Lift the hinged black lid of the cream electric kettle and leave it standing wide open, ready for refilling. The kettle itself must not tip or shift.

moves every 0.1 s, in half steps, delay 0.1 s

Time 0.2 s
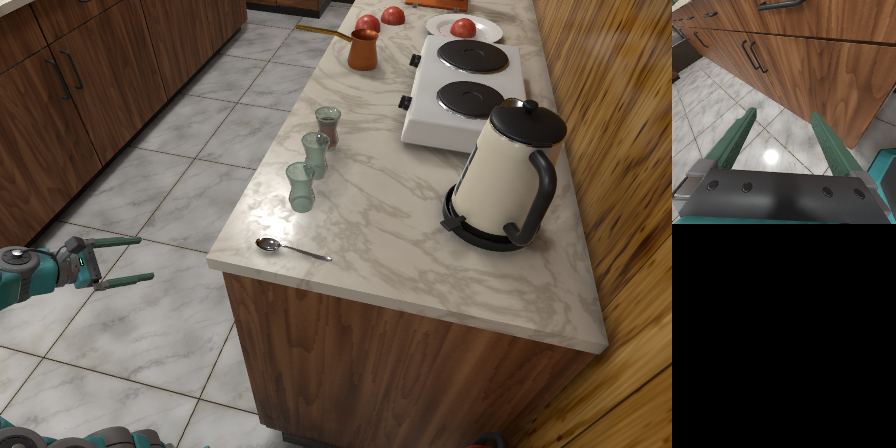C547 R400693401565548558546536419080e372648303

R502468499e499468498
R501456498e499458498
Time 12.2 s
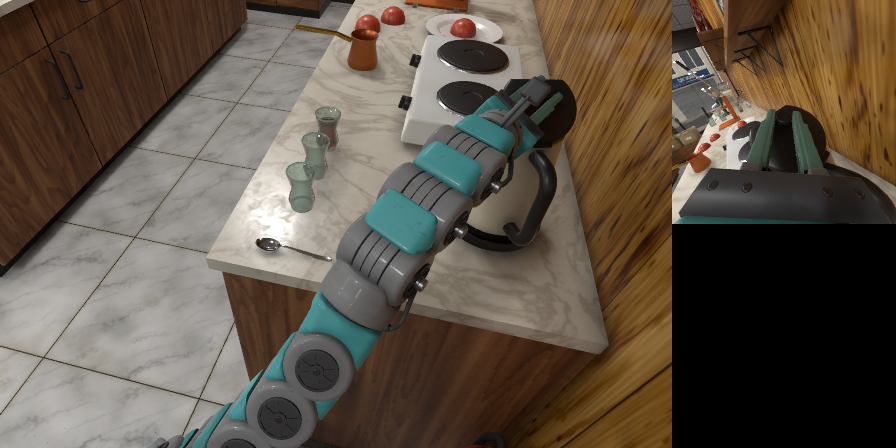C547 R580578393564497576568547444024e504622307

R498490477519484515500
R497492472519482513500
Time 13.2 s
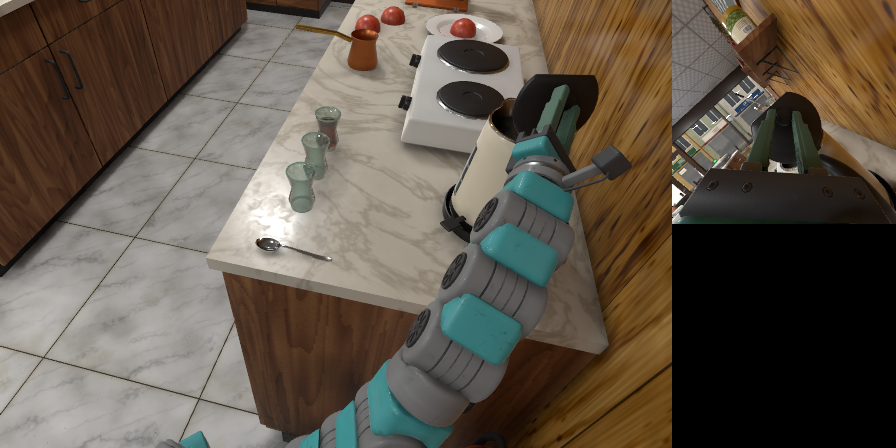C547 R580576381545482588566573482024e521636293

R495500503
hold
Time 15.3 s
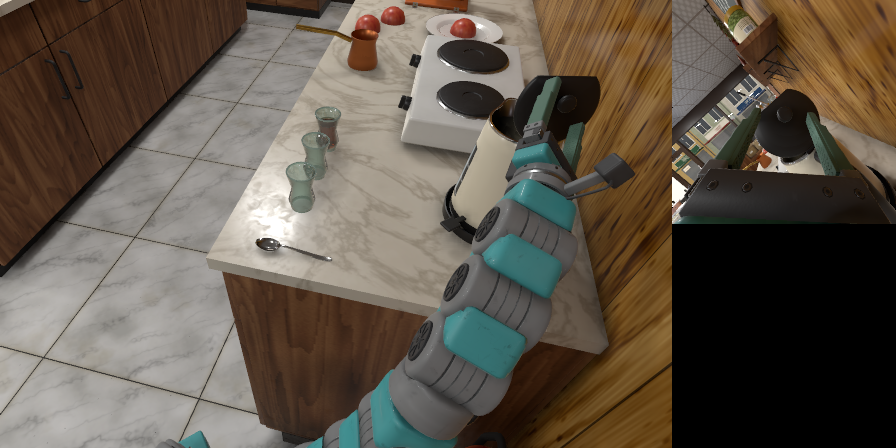C547 R578577377543483589566573482076e521637289

R475506438496494501500
R478502434496496499500
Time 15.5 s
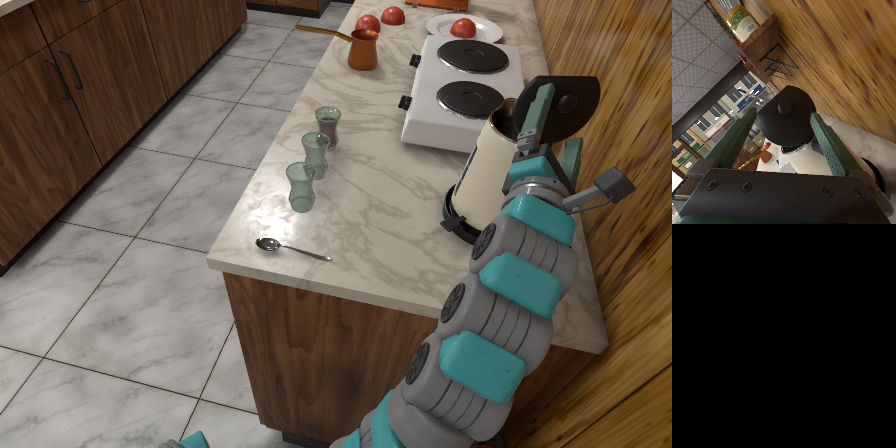C547 R575577368542485590566573482080e522638283

R480502443
R485500453e493500455
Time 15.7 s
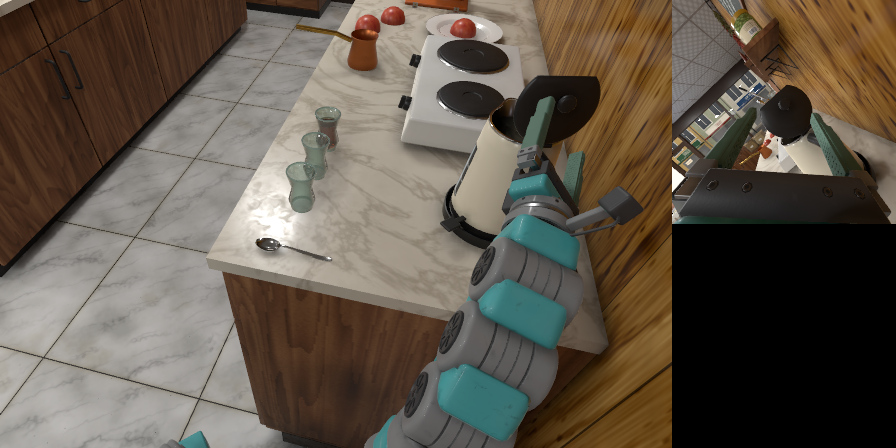C547 R573578363541485590566572481080e522640277

R488498466498498499500e489494464
R490498477
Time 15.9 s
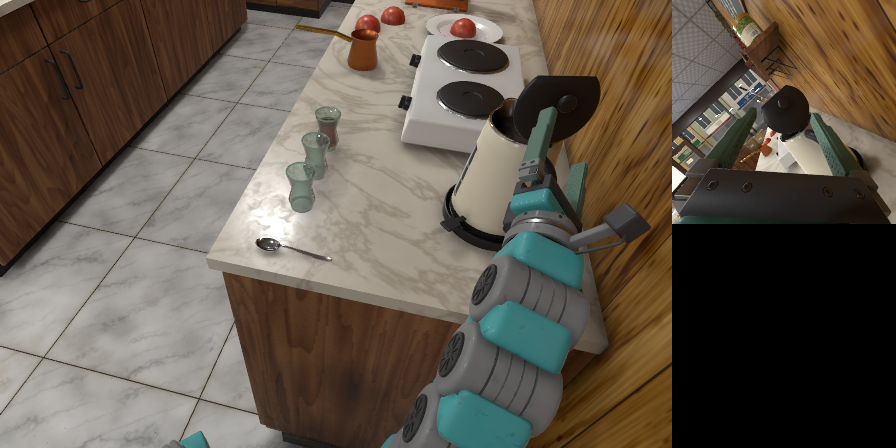C547 R572577359541486590567572481080e521639273

R493500488498498499500
hold
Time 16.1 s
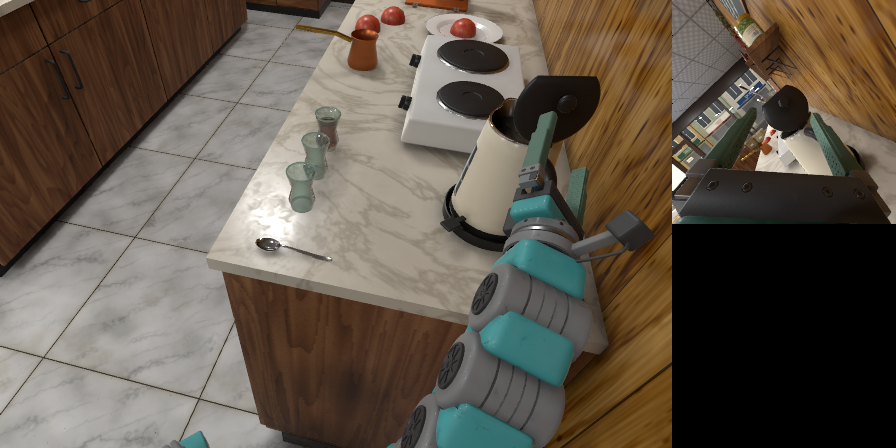C547 R572578357540486590567572481080e521639272

hold
hold
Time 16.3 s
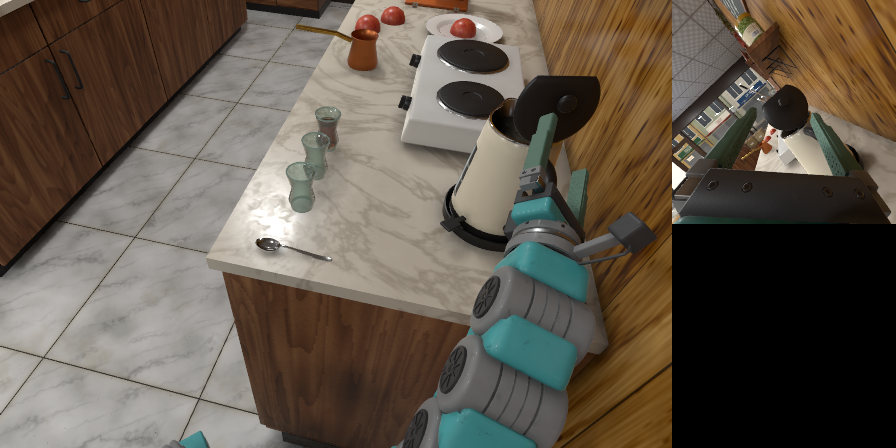C547 R572578357540486591567572481080e521639272

hold
hold
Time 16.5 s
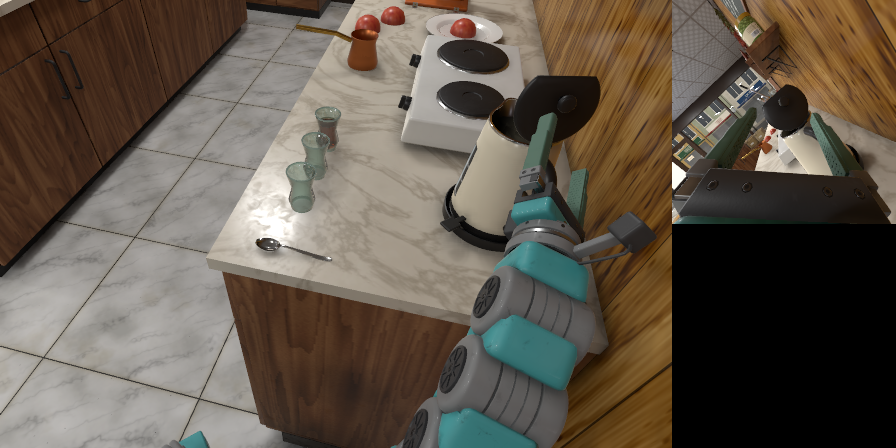C547 R572578357540486591567572481080e521639272

hold
hold
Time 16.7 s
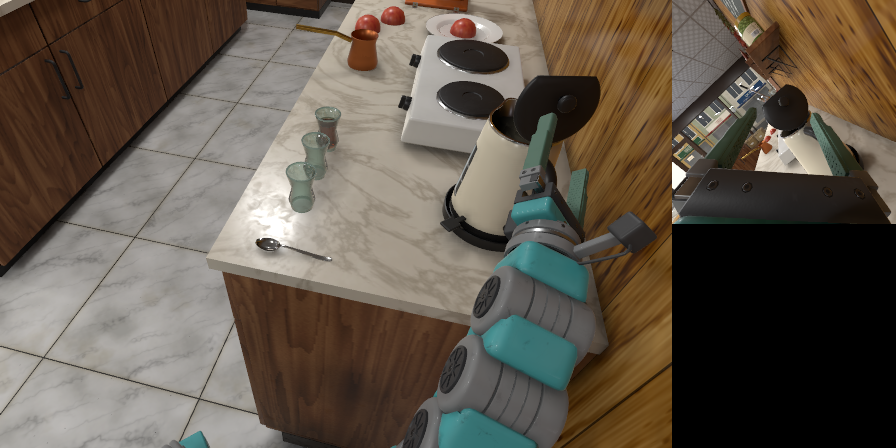C547 R572578357540486591567572481080e521639272

hold
hold
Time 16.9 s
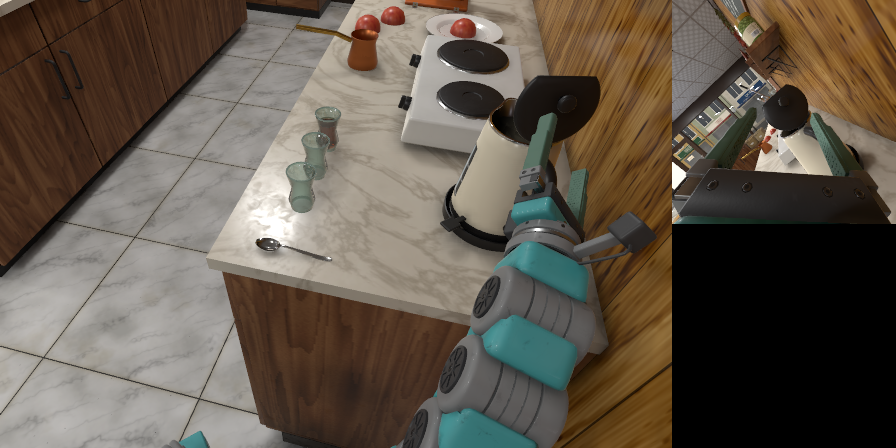C547 R572578357540486591567572481080e521639272

done
